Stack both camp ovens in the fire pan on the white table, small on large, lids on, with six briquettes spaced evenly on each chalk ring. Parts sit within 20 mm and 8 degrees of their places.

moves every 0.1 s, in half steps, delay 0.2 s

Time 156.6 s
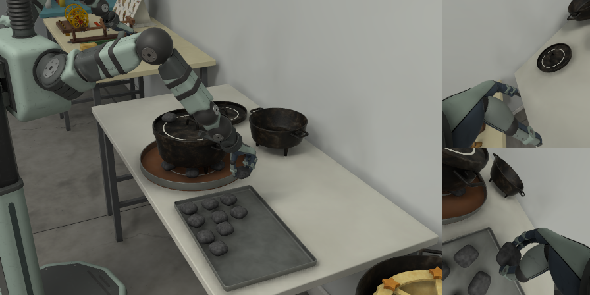C528 R519694593501600500575499566039t513513604i520564605m505565605r491536547e461591561 L407654765500600500423500436081t512510603i520412605m505410606r491466555e358563702

R478456584500460500500
R478458584500462500500
R478462584500462500500
R477466582500462500500
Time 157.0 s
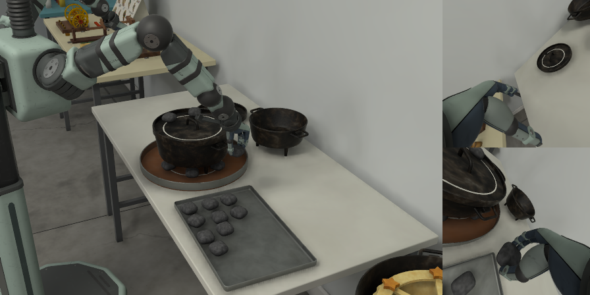C528 R515685611501600500553500585039t513513604i520564605m505565605r491536547e461585569 L407655765500600500423500436081t512510603i520412605m505410606r491466555e358563702

R477472582502460499500
R477478582502460499500
R478482584501462502500
R480488584500462500500
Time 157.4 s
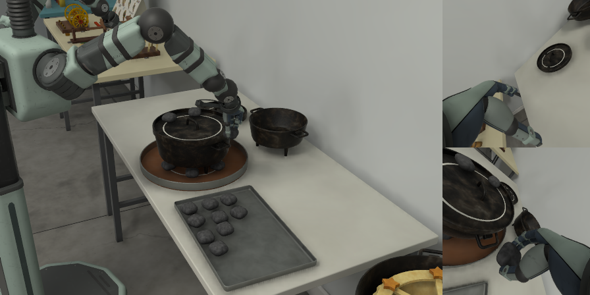C528 R511679628501600501527499596039t513513604i520564605m505565605r491536547e461583578 L406655765500600500423500436081t512510603i520412605m505410606r491466555e358563702

R479492582500460500500
R477496582500460500500
R477498582502462499500
R477500582502462499500
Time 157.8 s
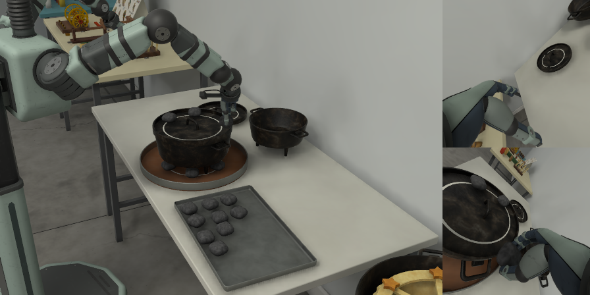C528 R507677646500600500498500600039t513513604i520564605m505565605r491536547e462586589 L407655765500600500423500436081t512510603i520412605m505410606r491466555e358563702

R477502582500462500500
R477510582500462500500
R478520580500462500500
R482536568502468499500
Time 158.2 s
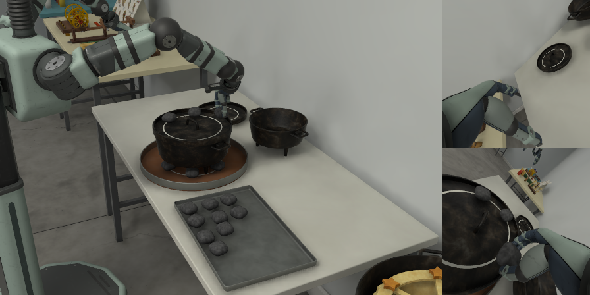C528 R502677664500600500470500595039t513513604i520564605m505565605r491536547e464594600 L406655765500600500423500436081t512510603i520412605m505410606r491466555e358563701

R486548551502476499500
R490546528502486499500
R493536509500494500500
R496520500
